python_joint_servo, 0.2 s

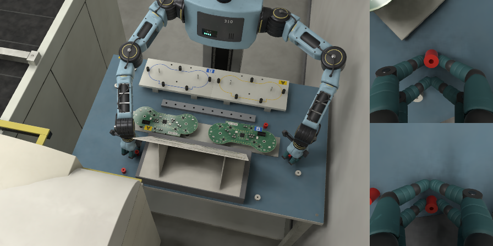R joints 77 27 -95 43 89 -74 -154, 611 -283 12, 0 -2 -100, -99 17 0, 0, tips 18 -9 127, 19 4 126, -19 15 130, -19 -15 130. L joints 92 62 -120 81 96 -62 -22, 491 414 11, 0 0 -100, -77 64 0, 14, tips 19 15 130, 19 -15 130, -19 -6 127, -19 6 127. Torso joints 739. Base. Camera 1272 155 1526, -49 -14 -86, -23 97 -3
right.servo_j([1.343, 0.467, -1.663, 0.742, 1.560, -1.293, -2.685])
right.gripper.move(0.000)
right.move_thumb(0.018, -0.009, 0.127)
right.move_index(0.019, 0.004, 0.126)
right.move_middle(-0.019, 0.015, 0.130)
right.move_ring(-0.019, -0.015, 0.130)
left.servo_j([1.612, 1.085, -2.096, 1.416, 1.675, -1.087, -0.390])
left.gripper.move(0.014)
left.move_thumb(0.019, 0.015, 0.130)
left.move_index(0.019, -0.015, 0.130)
left.move_middle(-0.019, -0.006, 0.127)
left.move_ring(-0.019, 0.006, 0.127)
torso.move(0.739)
base.move(0.000, 0.000, 0.000)

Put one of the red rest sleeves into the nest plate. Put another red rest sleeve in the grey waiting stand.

right.servo_j([1.376, 0.502, -1.660, 0.807, 1.557, -1.325, -2.657])
right.gripper.move(0.016)
right.move_thumb(0.018, -0.018, 0.131)
right.move_index(0.019, 0.015, 0.130)
right.move_middle(-0.019, 0.013, 0.130)
right.move_ring(-0.019, -0.013, 0.130)
left.servo_j([1.647, 1.102, -2.100, 1.440, 1.674, -1.114, -0.385])
left.gripper.move(0.000)
left.move_thumb(0.019, 0.008, 0.128)
left.move_index(0.019, -0.003, 0.126)
left.move_middle(-0.019, -0.003, 0.126)
left.move_ring(-0.019, 0.003, 0.126)
